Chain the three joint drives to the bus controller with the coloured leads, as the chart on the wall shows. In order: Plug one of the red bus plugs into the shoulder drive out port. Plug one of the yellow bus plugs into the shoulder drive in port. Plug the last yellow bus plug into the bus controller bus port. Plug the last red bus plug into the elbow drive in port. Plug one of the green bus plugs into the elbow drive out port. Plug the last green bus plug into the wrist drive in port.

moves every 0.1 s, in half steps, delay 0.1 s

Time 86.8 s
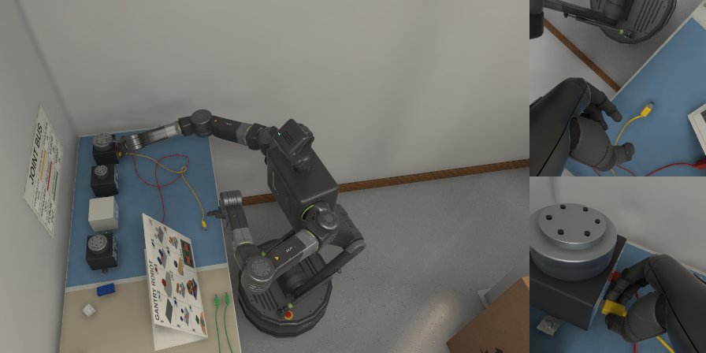C553 R343901591462592492478499598011t513532624i524559625m506558625r490543556l478542551e443849591 L460872488425562525434430475019t515477625i515430626m507456574r490460566l479461560e504821400

R502496496t502508498i500498500m500495498
R503496497t500500499i500499500m501500500
R505496496t500499500i500501500m500501500
R506496498498500501500t500498500i500502500m500502500
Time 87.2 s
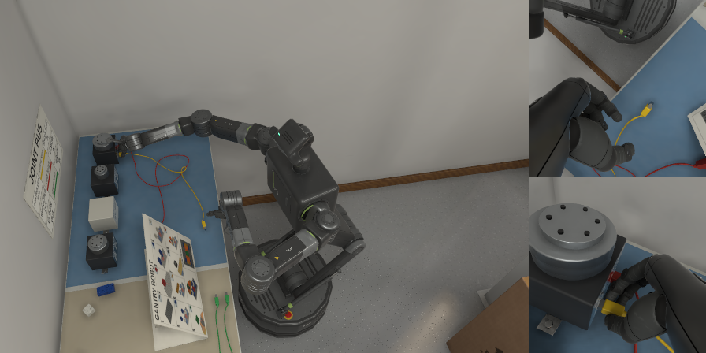C553 R343901591462592492478499598013t513531624i524559625m507559626r490543556l478542551e443849591 L460872487425562525434430475019t515477625i515430626m507456574r490460566l479461560e504821400

R509496498495506504500t500498500i500503500m500502500
R513496500492512506500t500497500i500503500m500503500
R517498502489518509500t500498500
R520500502486522512500i500500499
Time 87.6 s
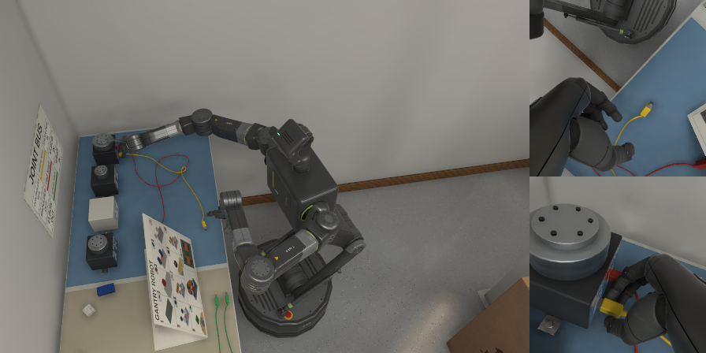C553 R344901590460591491482501598018t513529624i524562625m507561626r490543556l478542551e444849593 L460872487425562525434430475019t515477625i515430626m507456574r490460566l479461560e504821400

R523500502483526511500t501501500i500499500m500502500r500499502l500499502
R523500502483528511500i499500500r500497504l500499503
R521500500483526511500t502501500r500497505l500499503
R520500499486524512500r500499506l501498505
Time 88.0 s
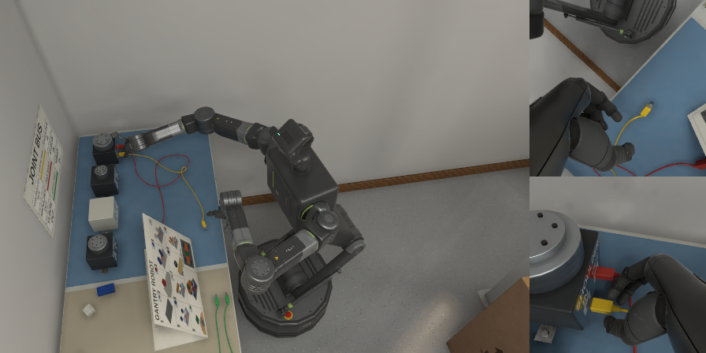C553 R348901591450586490500512599020t514529624i524563625m506564626r490541559l478541553e446849596 L460872487425562525434430475019t515477625i515430626m507456574r490460566l479461560e504821400

R517500502488520510500i500501500r500500504l500499503
R514500501491514508500r500501503l500500503
R508498501495508504500r500500502l500500502
Rr500500502
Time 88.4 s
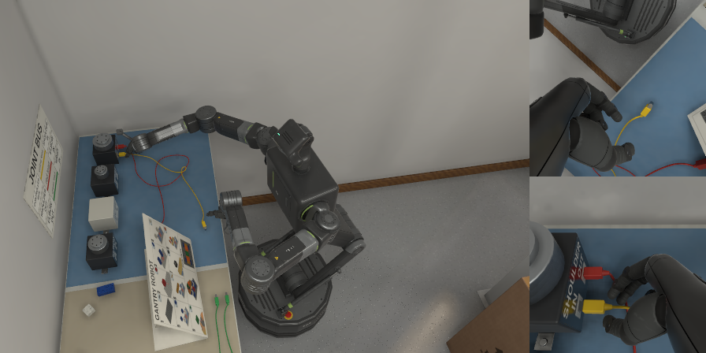C553 R350902591443582490511520597020t515529624i524564625m506564626r490541564l478540557e448850599 L460872487425562525434430475019t515477625i515430626m507456574r490460566l479461560e504821400

hold
Rl501500501
Rr500500501
Rt500505500i500496501m500494500l500500501
R502496499
Rt500505500i500495500m500494500
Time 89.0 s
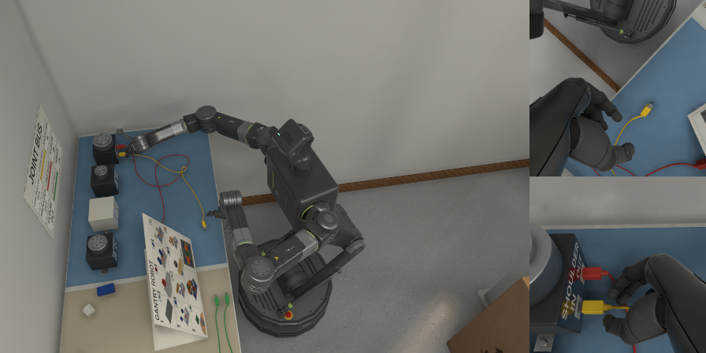C553 R350902591443582490512520597017t515531625i524563626m507562626r490541566l479539559e448850599 L460872487425562525434430475019t515477625i515430626m507456574r490460566l479461560e504821400

R500496497t500505500i500493499m500494499
R500496497t500505500i500493499m500494499
R499496498t500505500m500494500
R499496498t500499500i500495500m500494500
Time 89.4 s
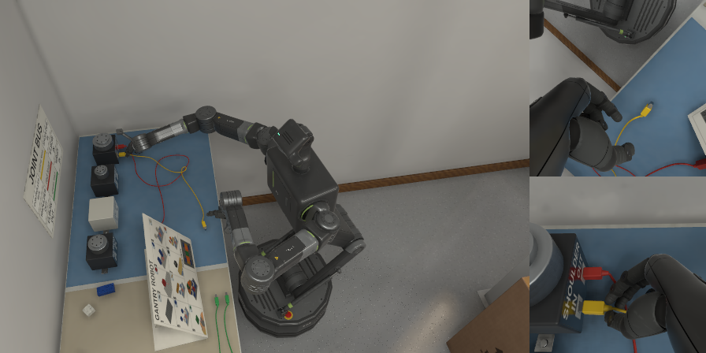C553 R350902591443582490512520597005t515536625i524555625m507556626r490541566l478539559e448850599 L460872488425562525434430475019t515477625i515430626m507456574r490460566l479461560e504821400

R497496497498500501500m500494499
Ri500501500m500492499
R496496495t502511497i499497498m499495497
Rt502513497r500500498l501500499
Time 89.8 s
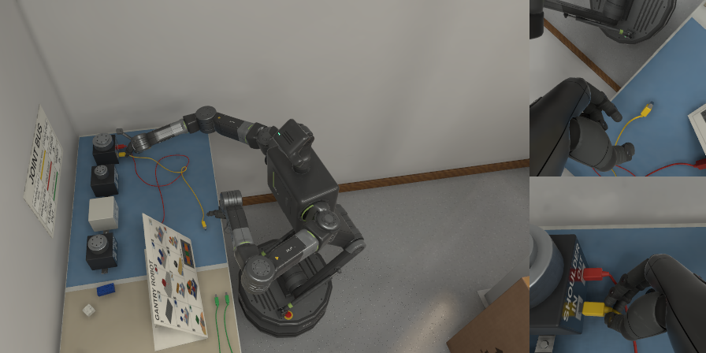C553 R350901591443582490512521597003t514533625i524552625m507551626r490541566l478539559e447850598 L460872488425562525434430475019t515477625i515430626m507456574r490460566l479461560e504821400

R496496495500500500500t502513497i499496499m499497497r500500497l501500498
R493496495500502500500t502513497m499495498
R491496492500506500500t503513496i499494498m500494497r500500497l500500498
R487498487498510501500t503514496m500493497
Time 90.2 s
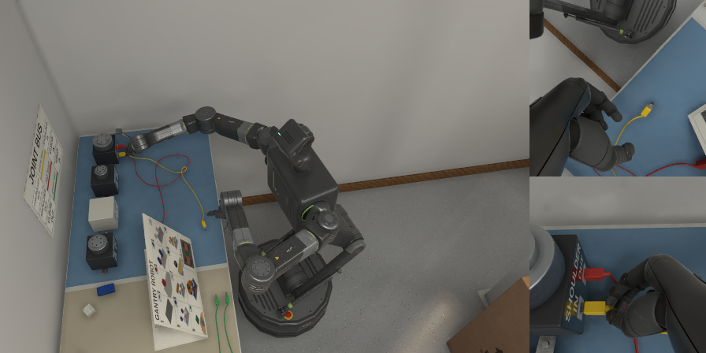C553 R349901591444582491513520597000t513538625i524553626m506552626r490540564l479539557e447850598 L460872488425562525434430475019t515477625i515430626m507456574r490460566l479461560e504821400

R484498484498510501500t503515495i498492497m500492496l500501498
R483496483498510501500
R480496483498510501500t504516494i498491497m498491496r500501499
R480498483t504517493
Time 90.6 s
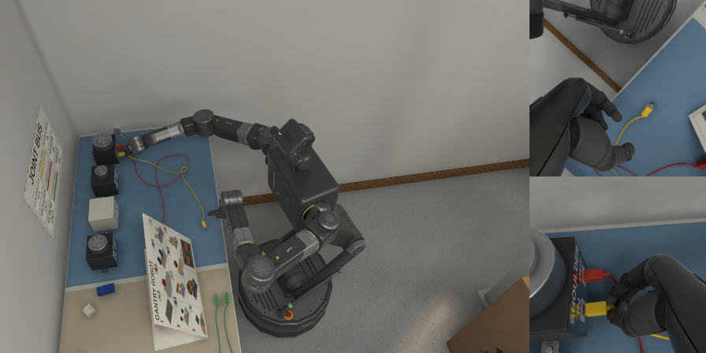C553 R349901591444582495522521595000t513539624i523554626m507552625r490541562l479540555e445851593 L461872488425561525434429475019t515477625i515430626m507456574r490460566l479461560e504821400

R480498485t504518493i498489496m498490495r500501499
R484496487500500503500t505519493r500500499l500500499
R486496486500498503500t505520492i498489495m500489494
Rt506521491i498488495r499500499
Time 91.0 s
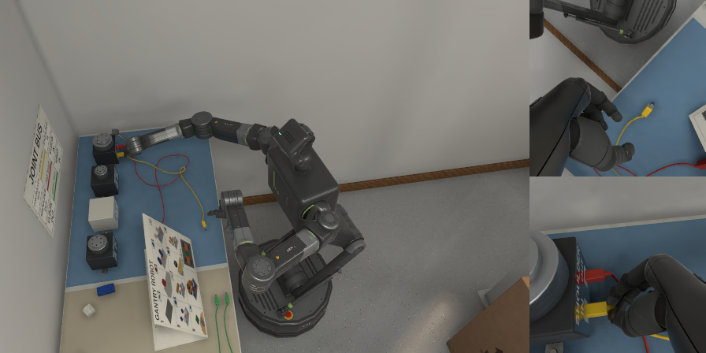C553 R348902591443582497525521595000t512540624i523553626m505552625r490541561l479540555e443851590 L461872488425561525434429475019t515477625i515430626m507456574r490460566l479461560e504821400

Rt506522491m500488494r499501499
Rt505523490i497487495l500500499
Rt505524490m498487494r500501499
R491496489500490503500t505525489i496486494m497487493r500500499
R498496494500484503500t505526488m497486493r500500499
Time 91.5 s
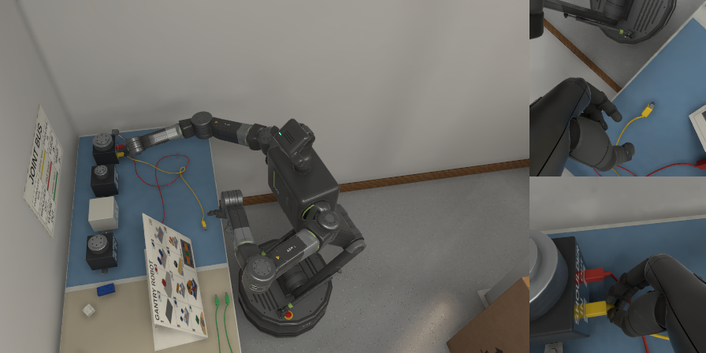C553 R348902590444582497525520595000t513540624i524554626m508552625r490542560l478540554e443851590 L461872488425561525434429475019t515477625i515430626m507456574r490460566l479461560e504821400

R503496500498480501500t505527487i496484493m496485492r500500499
R508496501498482501500
R507496496498488501500t506529486i495484493m499484491r500500499l500501499
Rt505531485
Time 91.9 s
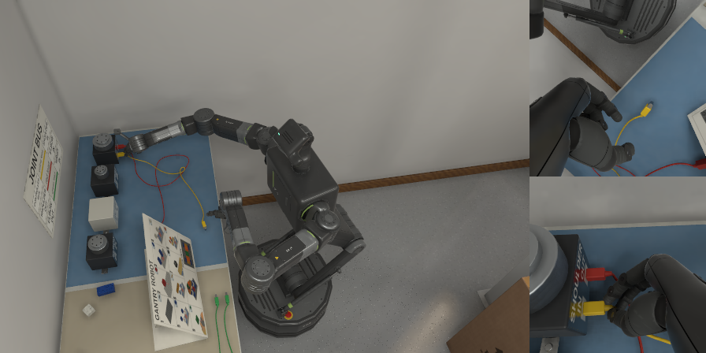C553 R349902591444582491515521597000t513540624i527552625m505551625r490542559l478540553e446850596 L460872488425562525434430475019t515477625i515430626m507456574r490460566l479461560e504821400

R499494493t505532484m499485491r500501499
R496494493i493485493r500501499l501500499
R494494492t505533482i493484492m499484490
R494496492t506534482i493483492r500500499
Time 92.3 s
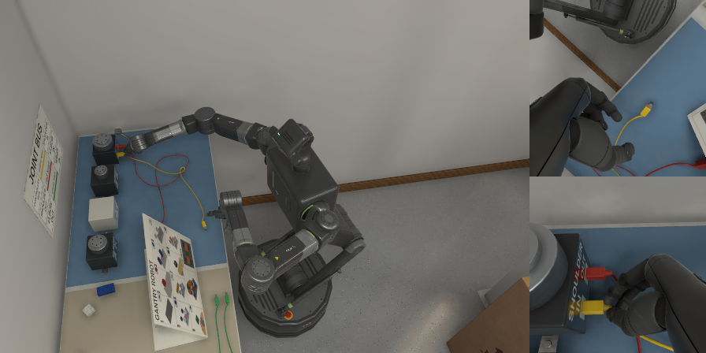C553 R349902591444582490513521597000t514540624i526552625m507550625r490543558l478541552e446850597 L460872487425562525434430475019t515477625i515430626m507456574r490460566l479461560e504821400

Rt506535481i495481491m497484490r500500499
Rt506536480m498483489
Ri492484492l500501499
R496496493i494481491r500501499
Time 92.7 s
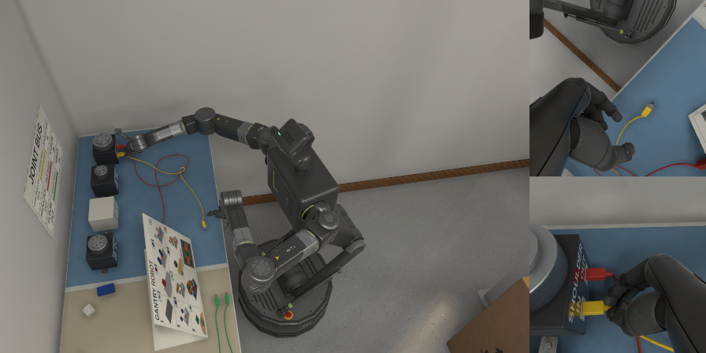C553 R348902591444582490513521597000t514540624i525552625m507549625r490543557l479541552e446850596 L460872488425562525434430475019t515477625i515430626m507456574r490460566l479461560e504821400

hold
Rt506532483i497483492m499487491r499500500l500500501
R501496494t504514493i498496497m500500497r500498504l501498502
R503498495t503492499i501511499m501515500r500496505l501499505
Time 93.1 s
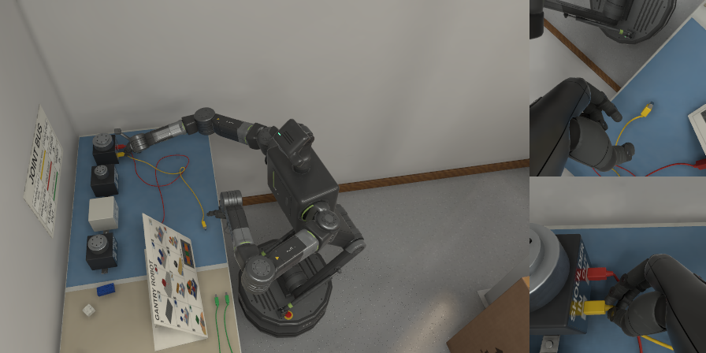C553 R348901591443582490513521597000t513540624i522553626m506549625r490543556l478542551e446850596 L460872488425562525434430475019t515477625i515430626m507456574r490460566l479461560e504821400

R506496498t502482501i505514500m501519501r500499505l500498504
R511486501t501479502i503514500m501520502r500500503l500499503
R524472504t500486502i502510500m500512501r500500502
R536454506t500496500i501503500r500500502l500500502
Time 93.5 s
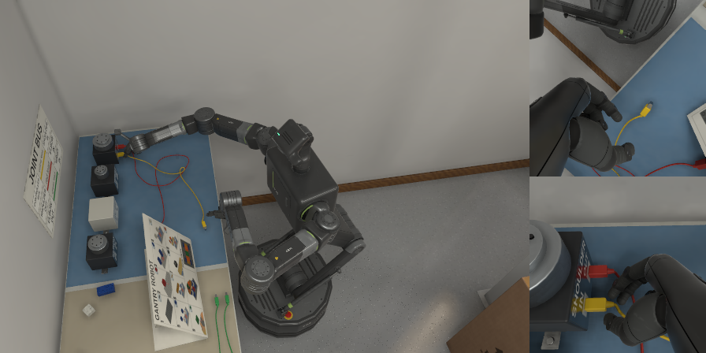C553 R349901590444582489512521597025t515527624i523567626m507567625r490541562l478540556e447850597 L460872487425562525434430475019t515477625i515430626m507456574r490460566l479461560e504821400

R548440507m499500500r500500502
R552436509m500498500r500500502
R546442508r500500502l500500502
R532458504r500500502
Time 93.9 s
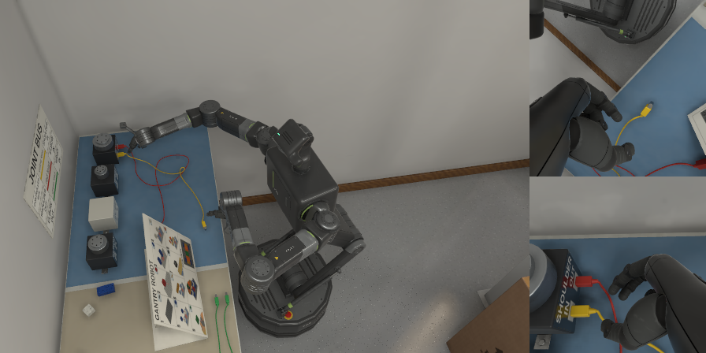C553 R357891592443582489512521597033t515523624i524570625m506571625r490541564l478540557e452846606 L460872488425562525434430475019t515477625i515430626m507456574r490460566l479461560e504821400

Rl501500501
hold
R502498499l501499501
hold
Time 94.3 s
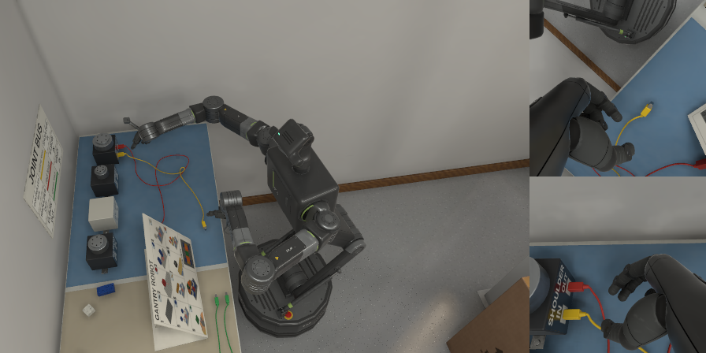C553 R361886592443582489512521597032t515523624i524570625m506570625r490541566l479540559e454844609 L460872487425562525434430475019t515477625i515430626m507456574r490460566l479461560e504821400

R504494499500498500500 Lt500498500i500502500
R509492489499492498500 L502498499502500499500
R518488477498482494500 L500498497502500496500
R525486464498474491500 L499498496502500493500
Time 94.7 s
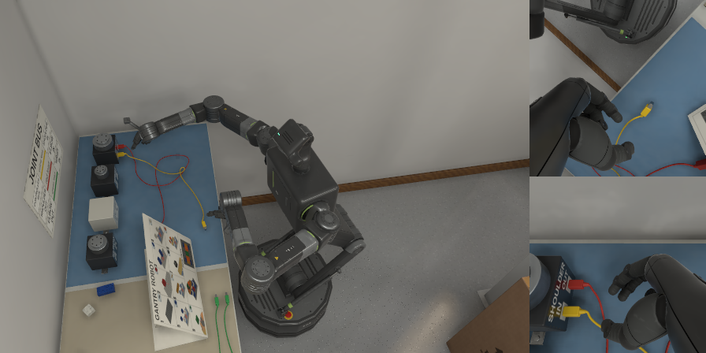C553 R361886591445582487509522597032t515523624i524570625m506570625r490541566l479539560e455844609 L460872487426562525433430475016t515475625i515432626m507456574r490460566l479461560e504821400

R528482456497466490500 L497498497502500493500
R530482452495464488500 L496498495504500492500
R531480450494462487500 L496498495505500491500
R532480447494462487500 L495498494505500488500
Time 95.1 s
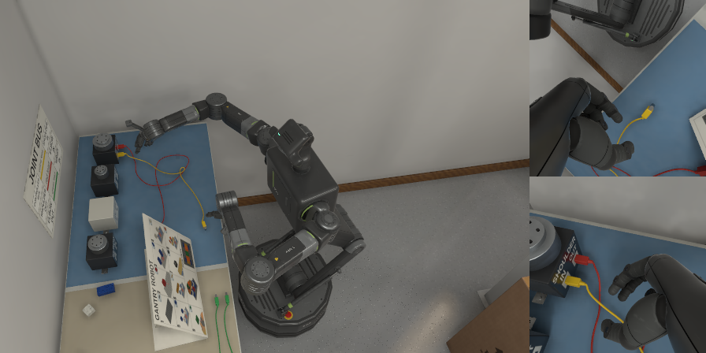C553 R367883582455586474489524596032t515523624i524570625m506570625r490541566l479539560e457843612 L459873487429566527429435473016t515475625i515432626m507456574r490460566l479461560e504822400

R530480449495462488500 L495500494505500488500
R530482449495462488500 L492500494507500486500
R530482449495462488500 L492500494507500486500
R532482447494462487500 L494498492504500486500
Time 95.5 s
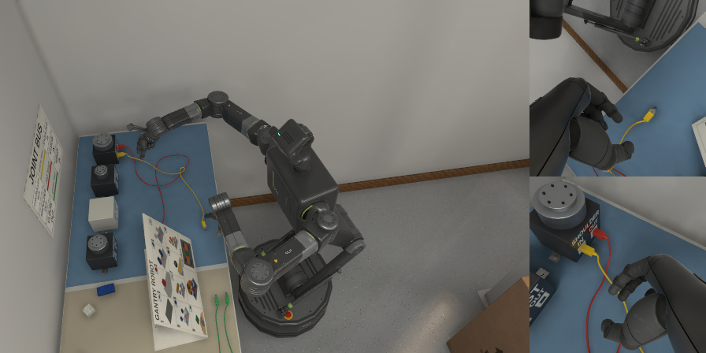C553 R373880571471588461467529590032t515523624i524570625m506570625r490541566l479539560e459842614 L458873486436571530424443471016t515475625i515432626m507456574r490460566l479461560e504825399

R530482449494462487500 L495500494504500486500
R530482449494462487500 L495498494505498488500
R532480447495462488500 L493500495507498486500
R530480446495462488500 L493500495505500488500
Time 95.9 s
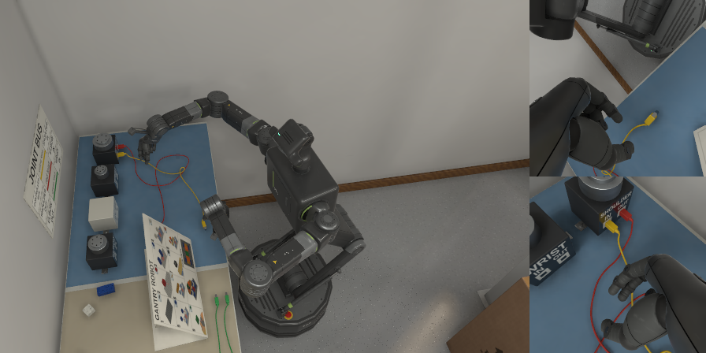C553 R380877561491588453448536577032t515523624i524570625m506570625r490541566l479539560e458841613 L456873485442575532419451468016t515475625i515432626m507456574r490460566l479461560e503827400

R530482446495462488500e488488489 L495500494506500485500
R529484447495464488500e486488486 L494498492504500486500
R530482446495464488500e487498485 L492498494505500488500
R530482446494462487500e485504482 L493500495505500488500
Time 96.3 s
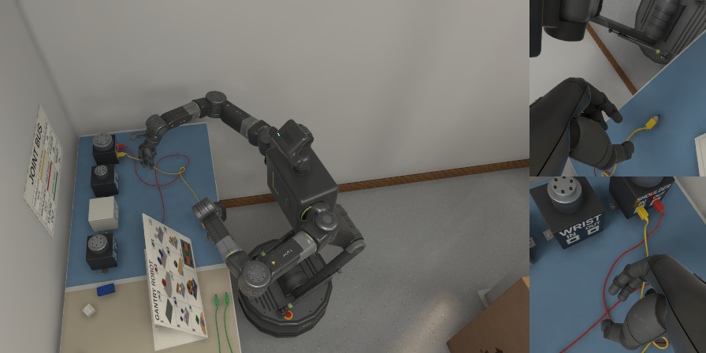C553 R386874550510586450433543561032t515523624i524570625m506570625r490541566l479539560e456839611 L455874484450580534414460467016t515475625i515432626m507456574r490460566l479461560e502830401

R532484447494462487500e483502480 L495500494507498486500
R530484446495462488500e481500477 L495502494506498485500
R529480444495464488500e477496472 L492498494505500488500
R529482444495462488500 L494500492504500486500
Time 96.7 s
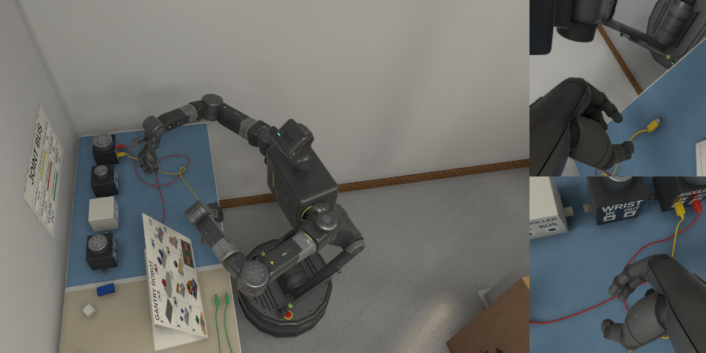C553 R392871540530583453424550540032t515523624i524570625m506570625r490541566l479539560e452840607 L453874483458583537411470465016t515475625i515432626m507456574r490460566l479461560e501832402

R532484445494462487500 L494502492504500486500
R532482445495462488500 L492498494505498488500
R532482445495464488500 L495500494507500486500
R531482443495462488500 L495500494505500488500
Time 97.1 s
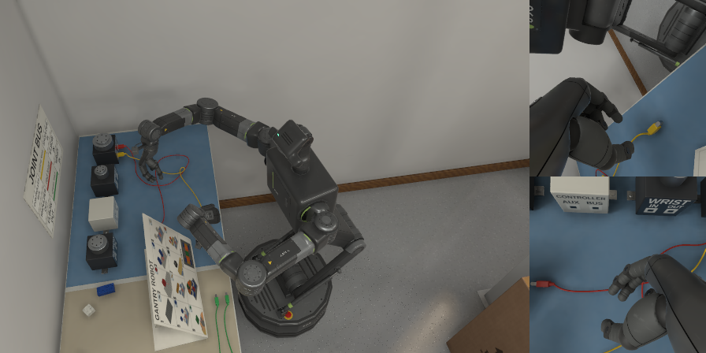C553 R398868529548578460421558518032t515523624i524570625m506570625r490541566l479539560e447839601 L452875482465585540409480464016t515475625i515432626m507456574r490460566l479461560e499834403

R531484443495462488500 L495500494505500488500
R531484443495462488500 L495500497504498489500
R532484445495464488500 L496500495504500489500
R532482445495464488500 L496500495502500490500
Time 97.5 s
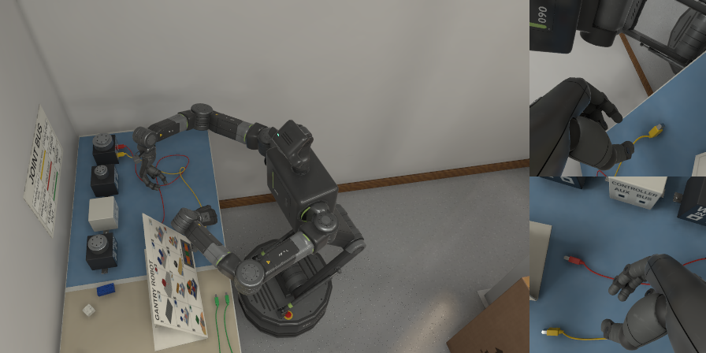C553 R405865519563572473424565496032t515523624i524570625m506570625r490541566l479539560e442839592 L450875481473586543408489463016t515475625i515432626m507456574r490460566l479461560e497836405

R532484447495466488500 L497500497504500492500
R527486454497470490500 L497498497503500495500
R520490465496478493500 L500498497502500496500
R513494481
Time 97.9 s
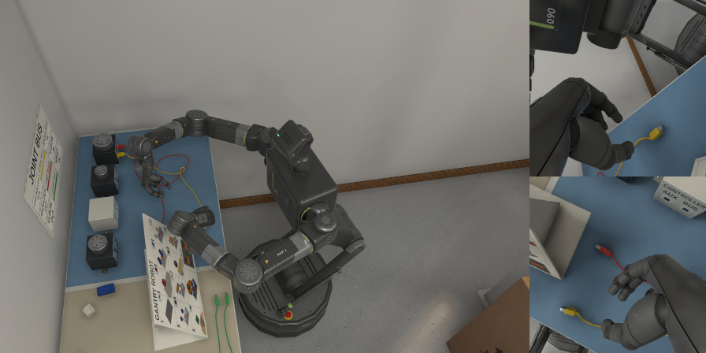C553 R410862509573566486432570478032t515523624i524570625m506570625r490541566l479539560e438839581 L449875481478586545407495463016t515475625i515432626m507456574r490460566l479461560e496838407

R508496494499496498500
L502498499
hold
hold
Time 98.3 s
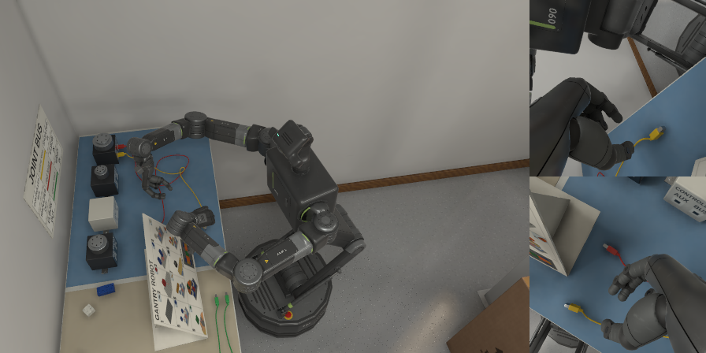C553 R411862508575565488434571475032t515523624i524570625m506570625r490541566l479539560e437839579 L449875481478587545407496463016t515475625i515432626m507456574r490460566l479461560e496838407

hold
L503516510500498500500
L502538524
L501560538502498499500
L500570544502498499500
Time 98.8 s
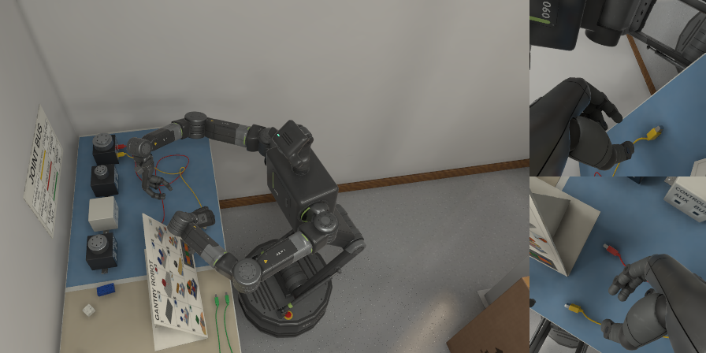C553 R411862508575565488434571475032t515523624i524570625m506570625r490541566l479539560e437838579 L449880484478587545408496462016t515475625i515432626m507456574r490460566l479461560e495839408

L500576547e487534529
L500572544500498500500
L500562531
L501550520501498502500
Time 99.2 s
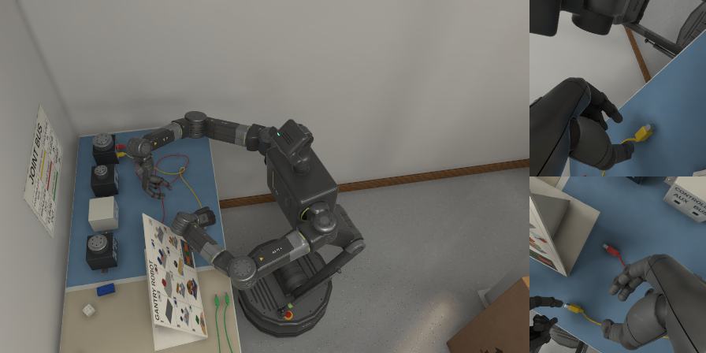C553 R411862508575565488434571475032t515523624i524570625m506570625r490541566l479539560e437838579 L449895493478587545408497461016t515475625i515432626m507456574r490460566l479461560e493846414

L499536511
L501532507
L500528503500500500500
L500526503
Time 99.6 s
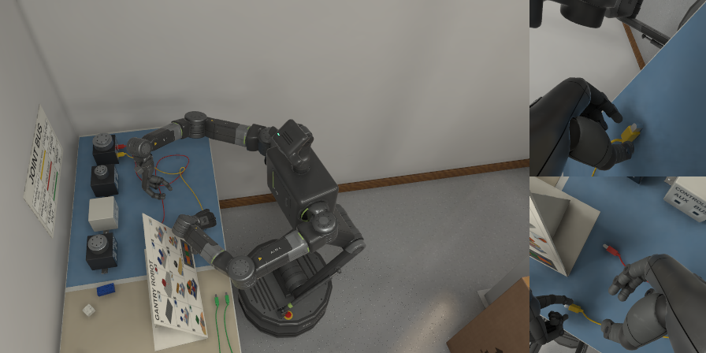C553 R411862508575565488434571475032t515523624i524570625m506570625r490541566l479539560e437838579 L448903495477586545408497460016t515475625i515432626m507456574r490460566l479461560e492851416

L500514503
hold
L503498500
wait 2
L503498497t500494500i500507500
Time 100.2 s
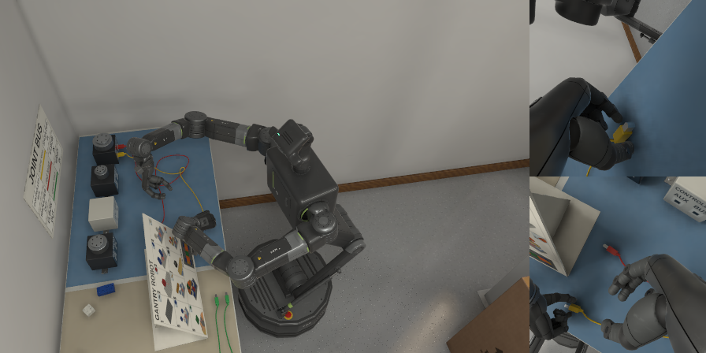C553 R411862508575565488434571475032t515523624i524570625m506570625r490541566l479539560e437838579 L448906496478587545408497460016t515475625i515432626m507456574r490460566l479461560e492853418

L503498497498498501500
L503498497t500494499i501507499
Lt500494499i501507499
Lt500495500i501506500
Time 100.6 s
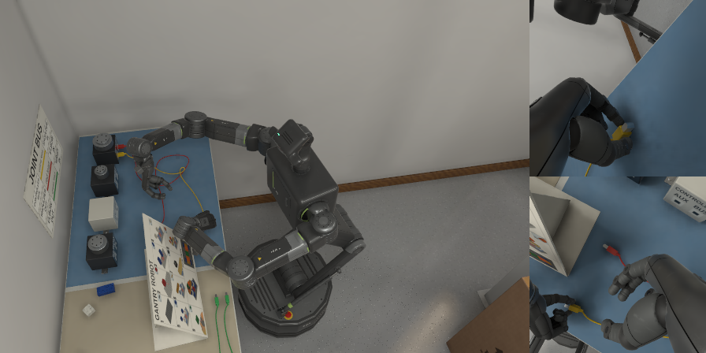C553 R411862508575565488434571475032t515523624i524570625m506570625r490541566l479539560e437838579 L448906495477587544409496460006t515469625i516439625m507456574r490460566l479461560e492853417

hold
Lt500497499i500504499
Lt501489496i502511495m500500497r500499498l500500498
Lt502482493i503517492r500500497l501500497
